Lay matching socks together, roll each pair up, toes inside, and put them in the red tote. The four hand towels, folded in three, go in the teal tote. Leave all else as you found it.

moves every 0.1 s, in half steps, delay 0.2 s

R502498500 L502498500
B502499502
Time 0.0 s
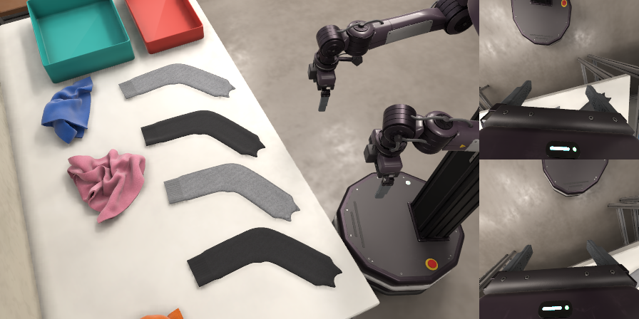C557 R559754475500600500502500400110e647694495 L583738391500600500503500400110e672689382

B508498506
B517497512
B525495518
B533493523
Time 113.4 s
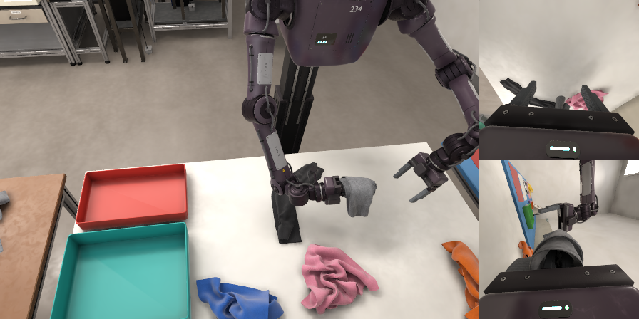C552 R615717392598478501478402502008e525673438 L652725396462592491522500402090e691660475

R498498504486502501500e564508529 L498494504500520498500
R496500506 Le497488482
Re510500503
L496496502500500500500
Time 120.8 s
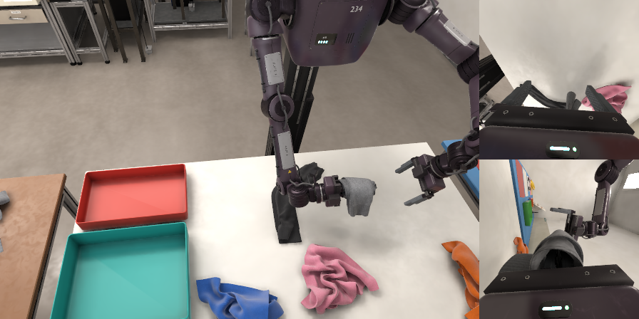C552 R615718392598478502478403514008e540677446 L647718393469594513499513401110e690638453

L456482496527508483500e370442419
L448488497519506485500e373462438
L434496495511502487500e388482460
L432502502507502490500e400496473
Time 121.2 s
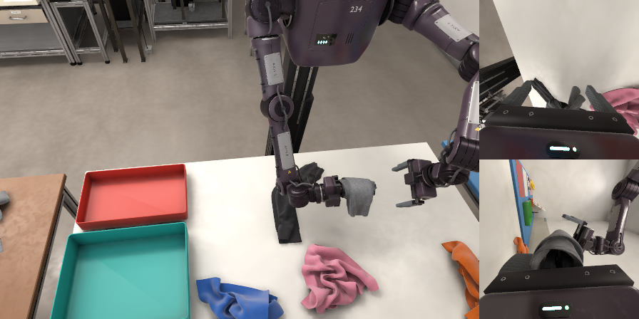C552 R615718392598478502478404514008e540677446 L638714390481592534496534406110e669621433

L442506505506502492500e413506480
L458510506504500494500e433506489
L473520511e462508496
L483526517e488510499
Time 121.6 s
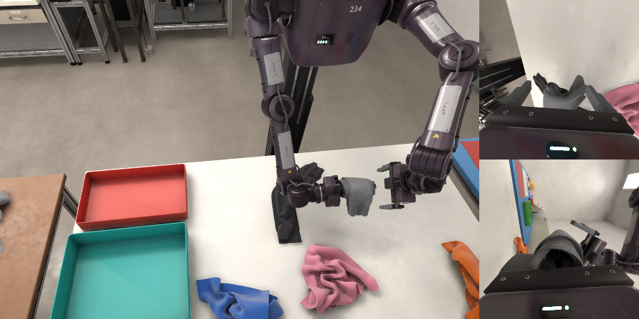C552 R615717392598478502478404514008e541677446 L624713389488590541498541409110e649618427

L487534523e498516502
L491536522e496520500
L495528518
L499518514
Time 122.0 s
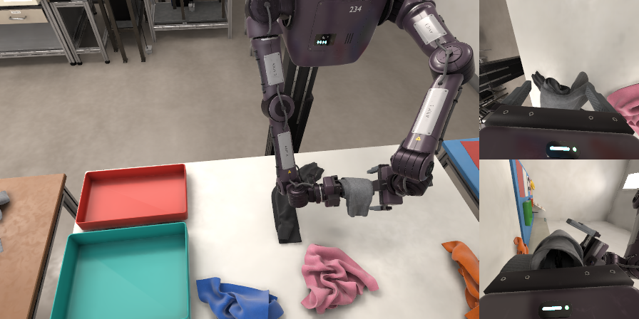C552 R615718392598478502478404514008e541677446 L620720391490590542499542409110e646620426

L498506508
hold
hold
hold
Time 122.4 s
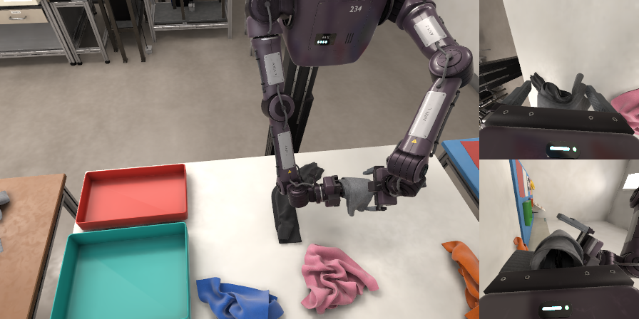C552 R615718392598478502478404514008e541677446 L619724393490590542498542409110e647622427

hold
hold
L502498508
hold
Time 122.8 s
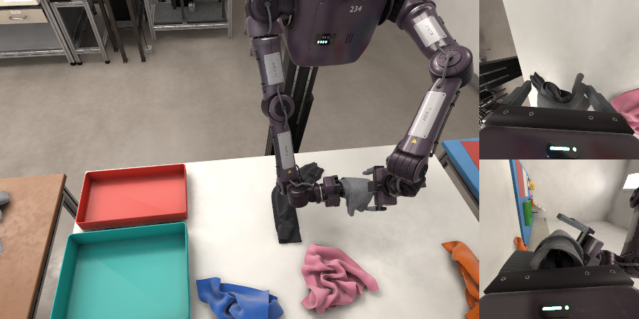C552 R615718392598478502478404514008e541677446 L619724393490590542498542409110e647622427

hold
hold
hold
hold
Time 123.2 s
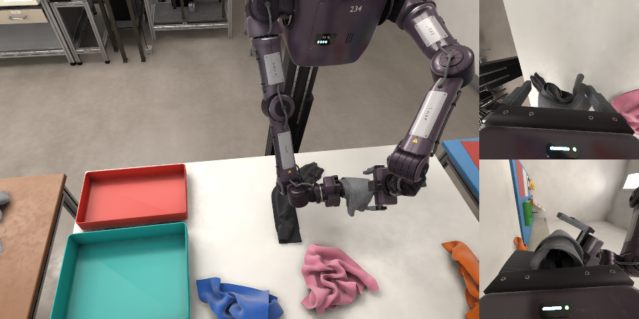C552 R615718392598478502478404514008e541677446 L619724393489590542498542409110e648622427

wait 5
L500498504500500500497
hold
hold
L500500506500500500496
hold
L500498504500500500497
hold
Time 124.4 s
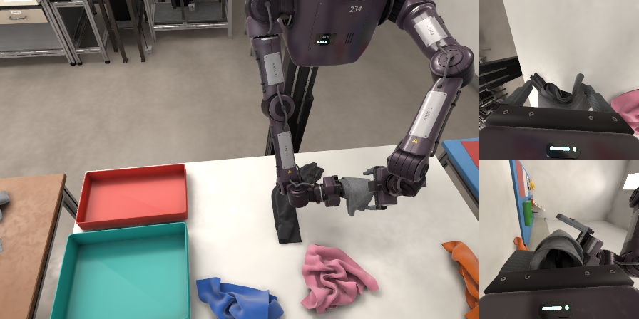C552 R615718392598478502478404514008e541677446 L619724393489590542498542409106e647622427

L498498504500500500497
hold
L500498506500500500497
hold
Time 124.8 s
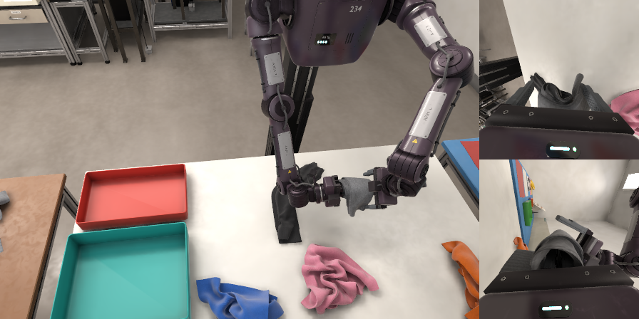C552 R615718392598478502478404514008e541677446 L619724393489590542498542409100e647622427

L500498504500500500497
hold
L500498506500500500497
L500498506
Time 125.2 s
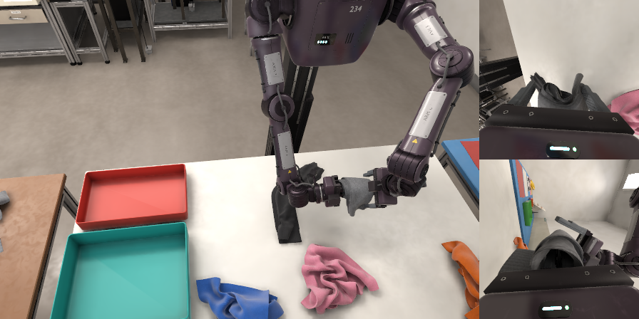C552 R615718392598478502478404514008e541677446 L619724393489590542498542409094e647622427

L500498504500500500497
hold
L498498504500500500497
hold
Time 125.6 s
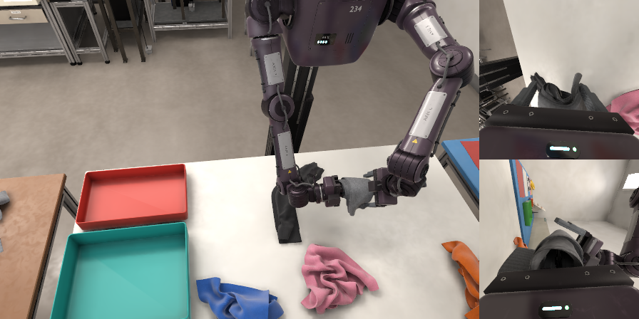C552 R615718392598478502478404514008e541677446 L619724393489590542498543409088e647622427

L500498506498500500497
hold
L500498504500500500497
hold
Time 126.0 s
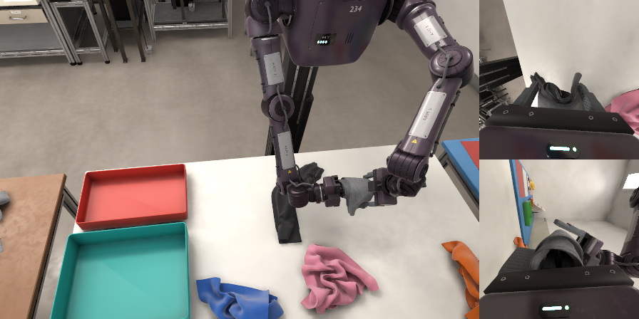C552 R615718392598478502478404514008e541677446 L619724393489590542498542409082e648622427

L500500504500500498497
hold
L500498506500500500497
hold
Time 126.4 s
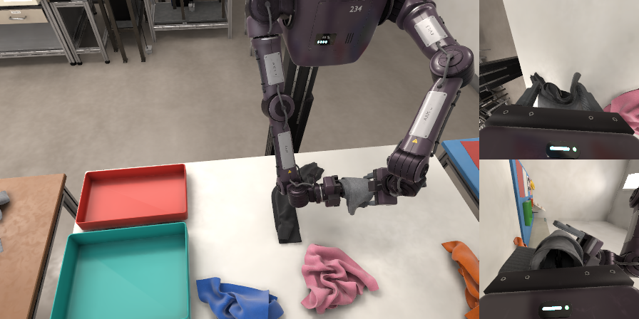C552 R615718392598478502478404514008e541677446 L619724393490590542498542409076e647622427

L500498504500500500497
hold
L498498504500500500497
hold
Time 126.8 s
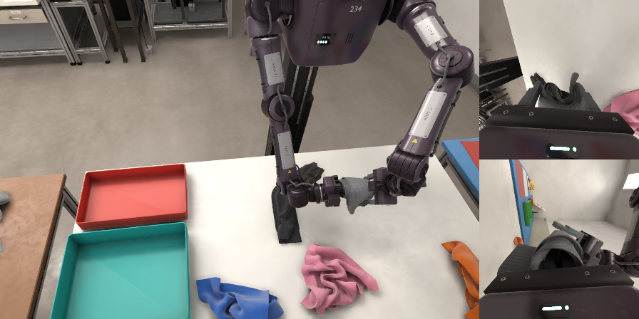C552 R615718392598478502478404514008e541677446 L619724393490590542498542409070e647622427

L500498506500500500497
hold
L500498504500500500497
hold
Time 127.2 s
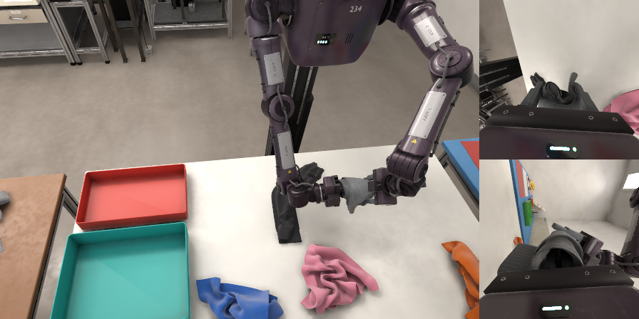C552 R615718392598478502478404514008e541677446 L619724393490590542498542409064e647622427

L500498504500500500497
hold
L500498504498500500497
hold
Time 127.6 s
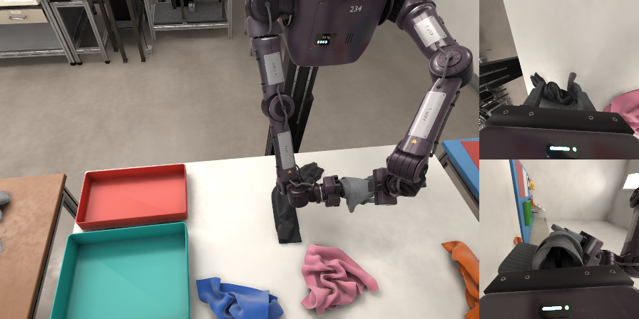C552 R615718392598478502478404514008e541677446 L619724393490590542498543410059e647622427

L500498506500500500497
hold
L500498504500500500497
hold
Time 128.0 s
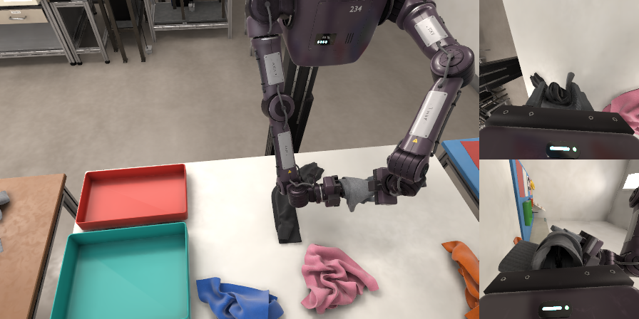C552 R615718392598478502478404514008e541677446 L619724393490590542498542409053e648622427

L500498504500500500497
hold
L498500504500500500497
hold
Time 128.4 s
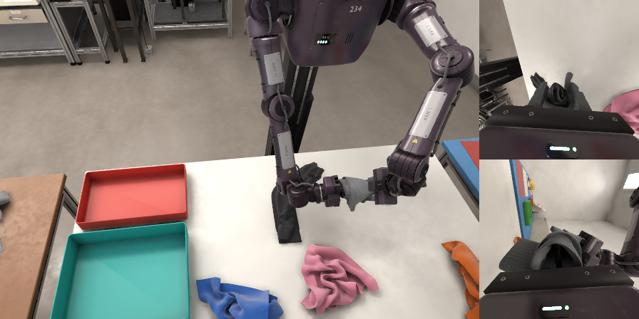C552 R615718392598478502478404514008e541677446 L619724393490590542498542409047e647622427

L500498504500500500497
L500498504
L500498504498500500497
hold
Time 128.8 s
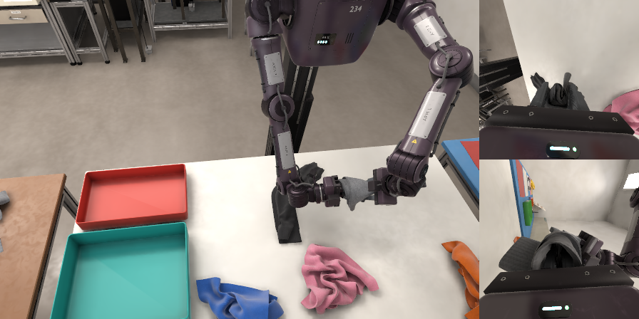C552 R615718392598478502478404515008e541677446 L619724393490590543498543410042e647622427

L500498504500500500497
hold
L498500502500498498497
hold
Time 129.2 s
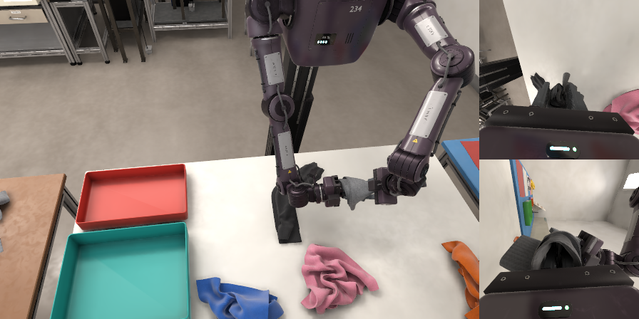C552 R615718392598478502478404515008e541677446 L619724394489590542498542409038e647622427

L498498504498500500500
L500498504
hold
hold
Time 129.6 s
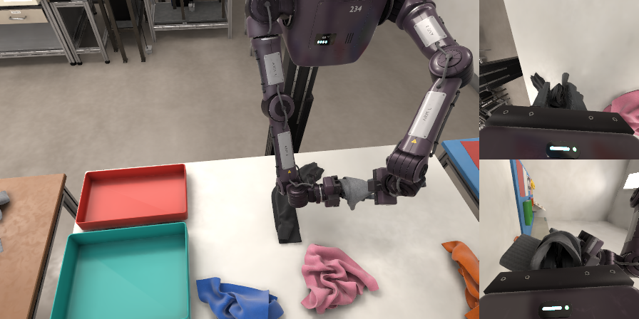C552 R615718392598478502478404515008e541677446 L619724393490590542498542409036e648622427

hold
R500496506500500500510
R500496506500500500507
hold
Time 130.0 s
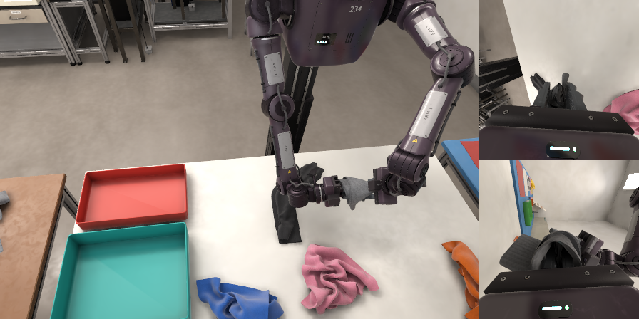C552 R615718392598478502478404515008e541677446 L619724393490590542498542409036e648622427

hold
hold
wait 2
L498498504500500500497
L498498504500500500496
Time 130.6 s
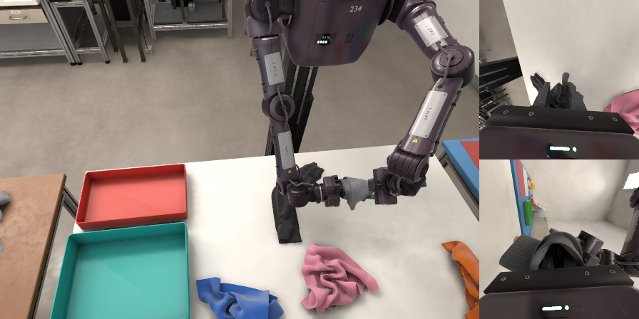C552 R615718392598478502478404515015e541677446 L619724393490590542498542409036e648622427

L498498504500500500508
hold
L498498506500500500497
hold
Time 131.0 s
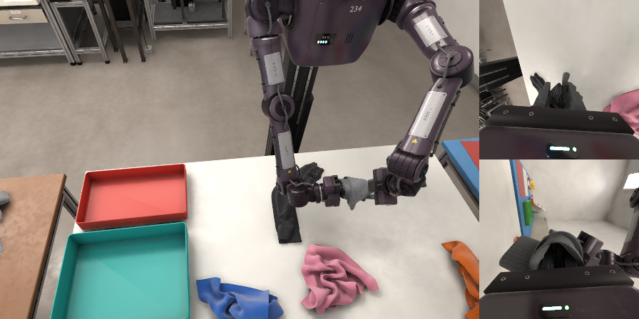C552 R615718392598478502478404515015e541677446 L619724393490590542498542409033e647622427

hold
hold
hold
hold
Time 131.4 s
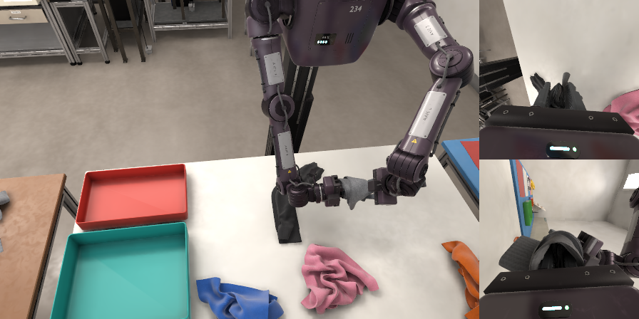C552 R615718392598478502478404515015e541677446 L619724393490590542498542409034e647622427

hold
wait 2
R498496502
R494496502e480500491
R488498503
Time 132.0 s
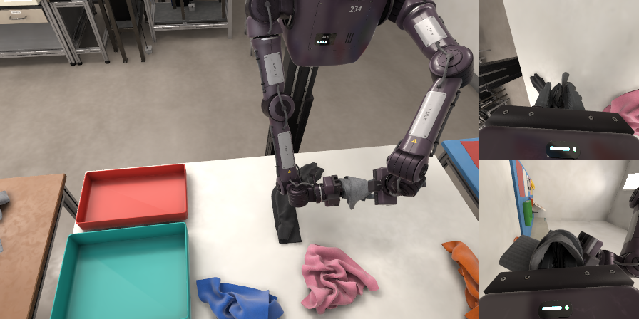C552 R615718392598478502478404515015e541677446 L619724393490590542498542409031e647622427

R484500501500500500500
R484500501 L500498504500500500497
R484500503 L502498504500500500496
R484500505 L502498504500500500508
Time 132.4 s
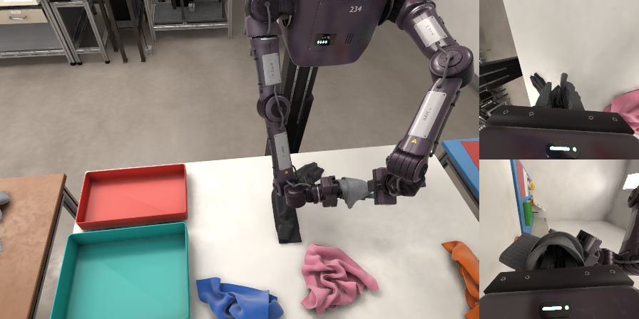C552 R613718392598478502478404514015e537677445 L619724393490590542498542409030e647622427

R484500503
R484500503
R484498503 L500498506500500500497
R490498505
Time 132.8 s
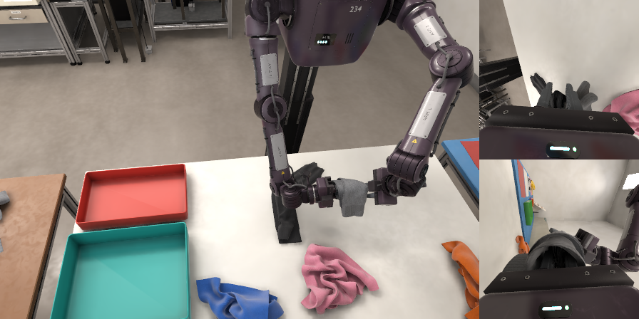C552 R609719391598478502478404515015e535678445 L619724393490590542498542409028e647622427

L500498504
hold
L500498504500500500497
hold
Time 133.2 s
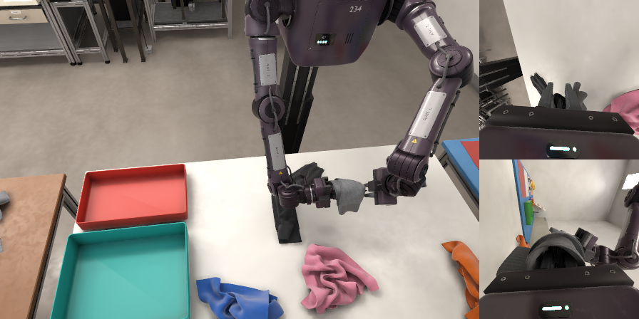C552 R608719391598478502478404515015e533678445 L619724393490590542498542409024e647622427

L500498504500500500497
hold
L500498504500500500497
hold
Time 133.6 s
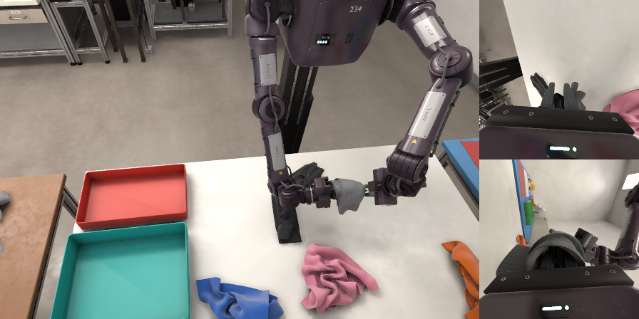C552 R608719391598478502478404514015e533678445 L619724393490590542498542409018e647622427

L500498506500500500497
hold
L500498504500500500497
hold
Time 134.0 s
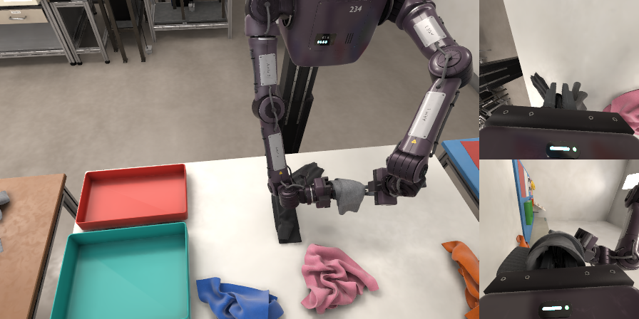C552 R608719391598478502478404515015e533678445 L619724393490590543498543410012e647622427

L500498506500500500497
hold
L500498504
hold
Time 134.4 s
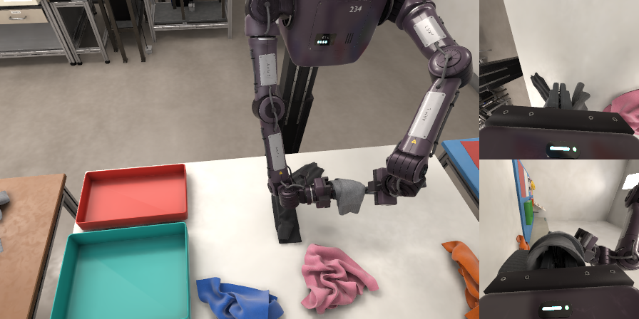C552 R608719391598478502478404515015e533678445 L619724393490590543498543410002e646622426

hold
hold
hold
L500498506498500500540
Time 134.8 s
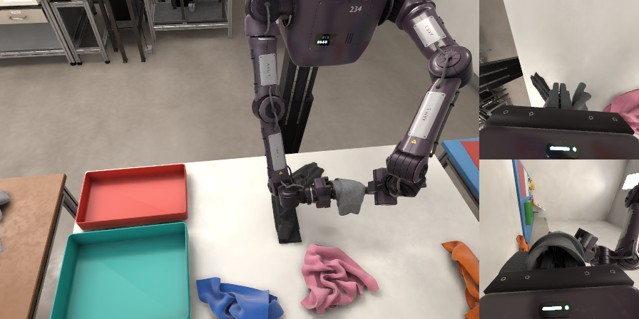C552 R608719391598478502478404515015e533678445 L619724393490590543498543410002e646622426

L500498506498500500540
L502498504500500500540
L500498504500500500540
L498498504500500500540
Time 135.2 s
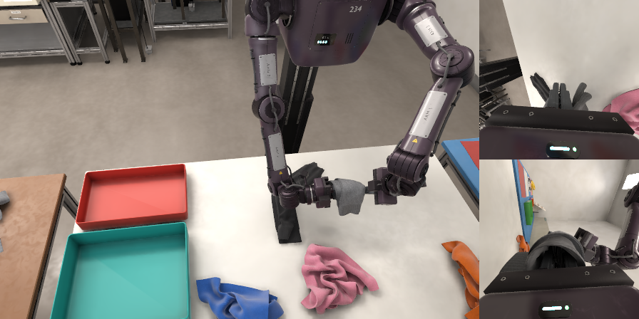C552 R608719392598478502478404515015e533678445 L619724393490590542498542409003e648622427

L500498504500500500540
L500500506500500500540
L500500506500500500540
L500498504500500500540
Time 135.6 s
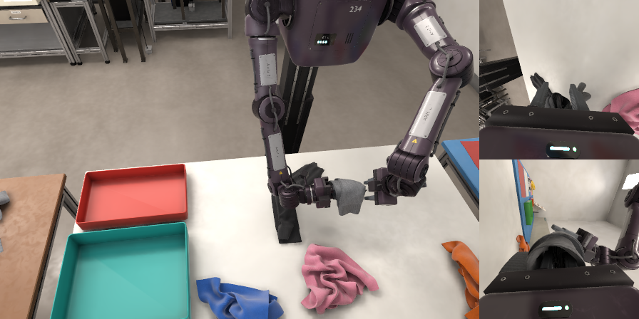C552 R608719391598478502478404514015e533678445 L619724393490590542498542409042e647622427

L500498504500500500540
L500498504500500500540
L500498506500500500540
L500498506500500500540
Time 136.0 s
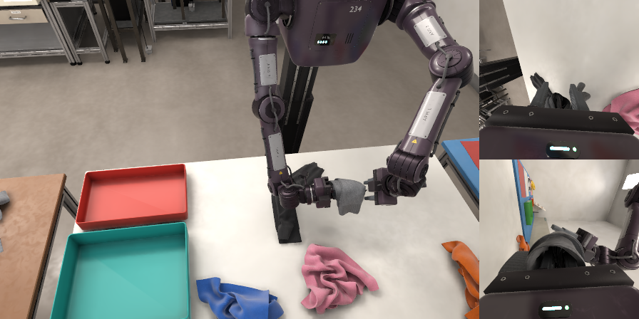C552 R608719392598478502478404515015e533678445 L619724393490590542498542409042e647622427

L500498504500500500540
L500498504500500500534
hold
hold
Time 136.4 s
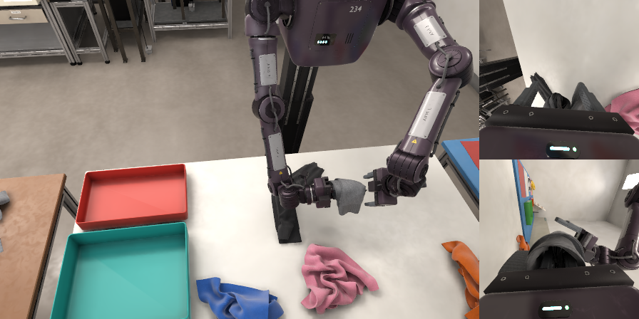C552 R608719392598478502478404515015e533678445 L619724393490590542498542409082e647622427

hold
hold
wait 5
L502500504494500496500
L502500504488500493500
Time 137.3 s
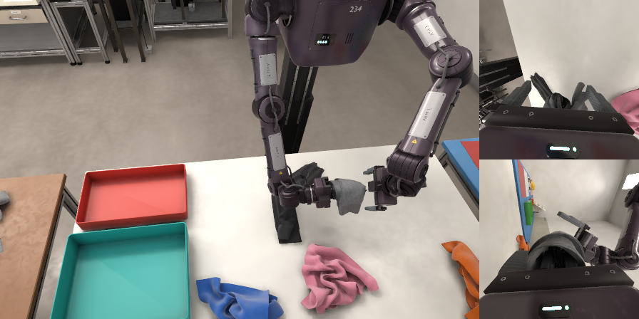C552 R608719391598478502478404515015e533678445 L619724393490590542498542409110e647622427

L502500504482500491500
L502500500475500489500
L502500500471498487500
L500500500471498487500
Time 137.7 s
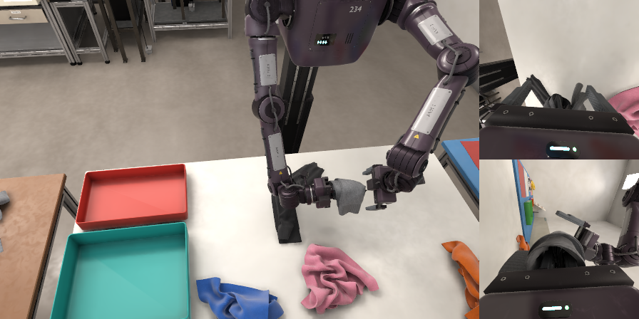C552 R608719391598478502478404514015e533678445 L619724393494594535500535406110e653620427

L500500498473500487500
L498502498475500487500
L492502498482500491500
L484502501488500493500
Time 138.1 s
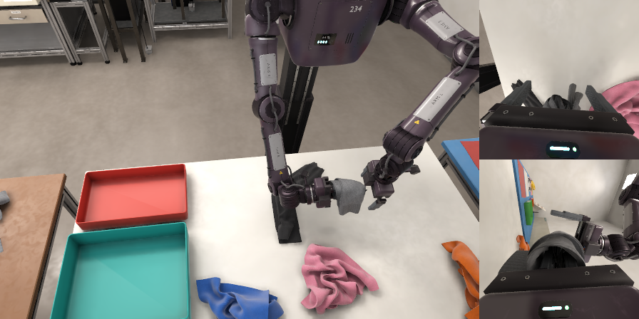C552 R608719392598478502478404515015e533678445 L620725392503599514503514401110e660617429

L476502501492500492500
L470502502492502494500
L472502501494502496500
L480502503496500496500
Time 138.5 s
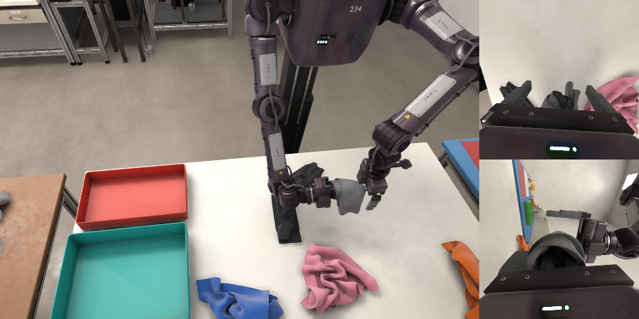C552 R608719392598478502478404515015e533678445 L617726392510599504504503400110e658617429

L490502501
L496500502
hold
hold
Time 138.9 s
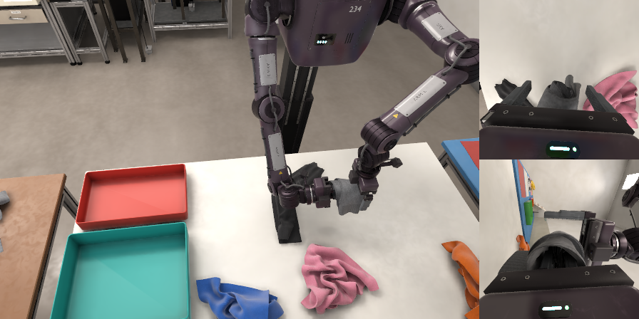C552 R607719392598478502478404515015e533678445 L612726391513599500503500400110e654618428

hold
hold
L500498500
hold
hold
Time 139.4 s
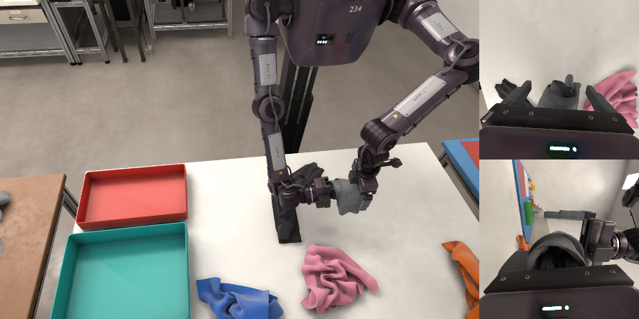C552 R608719392598478502478404515015e533678445 L612726391513599500503500400110e654618428

hold
L500500502500500500494
hold
hold
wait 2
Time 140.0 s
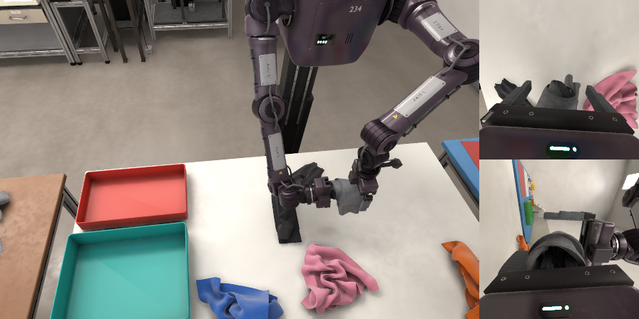C552 R608719392598478502478404515015e533678445 L612726391513599500503500400110e654618428

L500498504500500500494
hold
L500498502500500500494
hold
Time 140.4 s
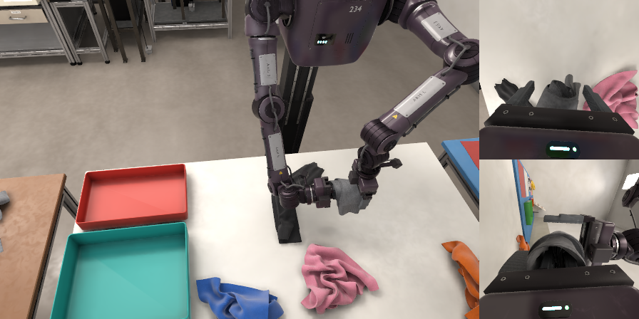C552 R608719392598478502478404515015e533678445 L612726391513599500503500400098e654618428

L500498502500500500494
hold
L502498502500500500494
hold
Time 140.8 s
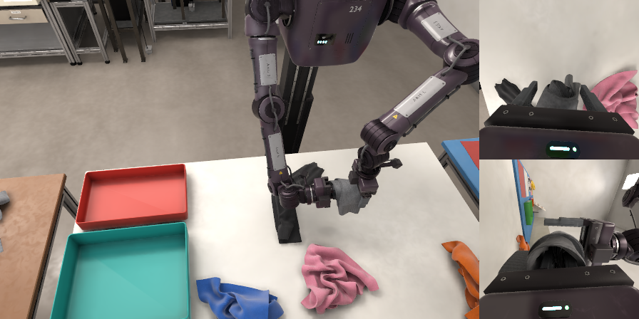C552 R608719391598478502478404515015e533678445 L612726391513599501503500400086e654618428

L500498502498500500494
hold
L500498504500500500494
hold
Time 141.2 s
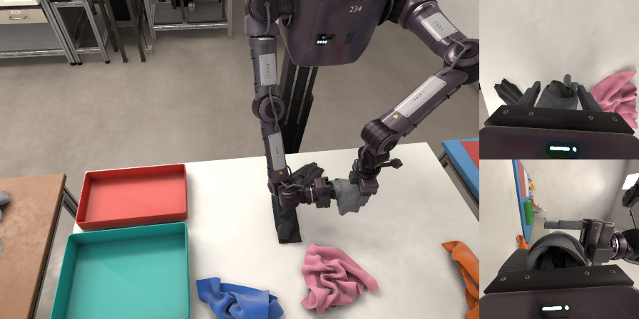C552 R608719391598478502478404514015e533678445 L612726391512599500503500400074e654618428

L500500502500500500494
hold
L500498504500500500494
hold
